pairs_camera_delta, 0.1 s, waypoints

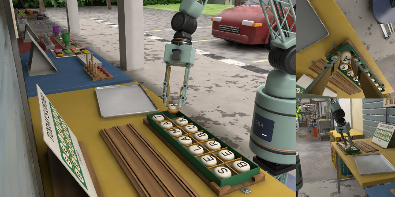R 107 15 1184, -14 99 -3, 94 12 -32, 48. Camera 532, -1 -93 -36

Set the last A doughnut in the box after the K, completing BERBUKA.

position x=-1 y=+11 z=+5 rotation rx=+0.1 ry=-0.3 rz=-0.1 grip=-1
